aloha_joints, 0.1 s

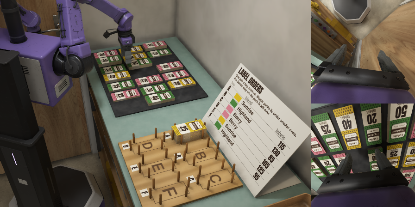R joints 162 -16 -17 121 41 -57 38, 419 -303 955, -2 -1 -100, 79 61 -2, 69. L joints 168 16 31 141 -19 -48 51, 310 130 935, 0 0 -100, 26 97 0, 94. Torso joints 692. Base. Camera -955 -916 1831, 75 25 -62, 32 -95 0
[2.928, 0.285, 0.538, 2.455, -0.327, -0.840, 0.889, 1.00, 2.822, -0.279, -0.296, 2.113, 0.713, -0.994, 0.659, 0.73, 0.692, 0.000, 0.000, 0.000]

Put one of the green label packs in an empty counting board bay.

[2.928, 0.285, 0.538, 2.454, -0.326, -0.841, 0.889, 1.00, 2.792, -0.266, -0.104, 2.000, 0.644, -0.994, 0.910, 0.73, 0.692, 0.000, 0.000, 0.000]
